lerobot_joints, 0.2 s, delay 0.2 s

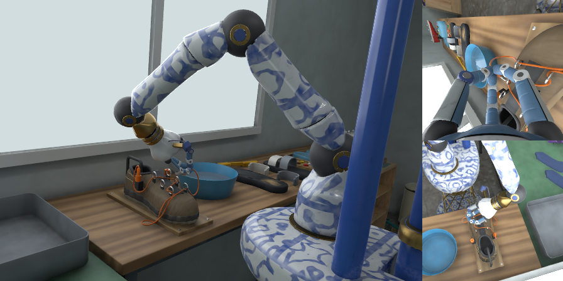R joints -46 38 -15 98 -30 80 -21, 447 86 143, -6 -76 -65, 37 58 -72, 0, tips 0 -6 147, 9 4 146, -9 4 146. Torso joints 500. Base. Camera -271 763 431, 67 -72 -20, -71 -69 9
{"j1.pos": -45.6, "j2.pos": 37.9, "j3.pos": -15.0, "j4.pos": 97.6, "j5.pos": -29.8, "j6.pos": 79.8, "j7.pos": -20.9, "grip.pos": 0, "thumb_x.pos": 0.0, "thumb_y.pos": -5.5, "thumb_z.pos": 146.6, "index_x.pos": 8.6, "index_y.pos": 3.7, "index_z.pos": 146.2, "middle_x.pos": -8.5, "middle_y.pos": 4.1, "middle_z.pos": 146.3, "t1.pos": 500.0, "forward.pos": 0.0, "left.pos": 0.0, "turn_left.pos": 0.0}

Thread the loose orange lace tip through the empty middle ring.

{"j1.pos": -46.9, "j2.pos": 42.8, "j3.pos": -13.4, "j4.pos": 91.4, "j5.pos": -28.1, "j6.pos": 82.6, "j7.pos": -20.2, "grip.pos": 0, "thumb_x.pos": 0.0, "thumb_y.pos": 0.1, "thumb_z.pos": 143.6, "index_x.pos": 0.9, "index_y.pos": 0.2, "index_z.pos": 142.4, "middle_x.pos": -1.3, "middle_y.pos": 0.5, "middle_z.pos": 142.2, "t1.pos": 500.0, "forward.pos": -0.1, "left.pos": 0.0, "turn_left.pos": 0.0}
